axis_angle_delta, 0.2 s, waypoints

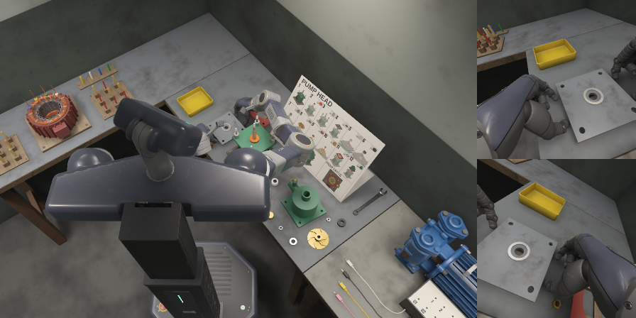R 615 -176 23, -12 19 -97, 81 59 1, 26, tips 15 18 125, 15 76 125, 6 43 75, -10 40 66, -21 39 59. L 522 -52 22, 28 -36 -89, -80 -60 -1, 26, tips 15 -18 124, 15 -76 125, 6 -44 74, -10 -40 66, -21 -39 60. Base. Camera -463 -231 1466, 52 4 -86, 2 -100 -3

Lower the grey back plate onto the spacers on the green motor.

right position: -0.8 1.0 -1.0; rotation: 0.90 0.42 -0.11 0.7; gripper: 3.2; thumb: 0.0 -0.4 0.0; index: 0.0 0.3 0.0; middle: 0.0 0.0 0.0; ring: 0.0 0.0 -0.1; little: 0.0 0.1 0.0
left position: 0.8 -1.0 -1.0; rotation: 0.24 0.09 -0.97 0.7; gripper: 3.2; thumb: 0.0 0.4 0.0; index: 0.0 -0.3 0.0; middle: -0.1 0.0 0.0; ring: 0.0 0.1 -0.1; little: 0.0 0.0 -0.1
base: 0.0 0.0 0.0
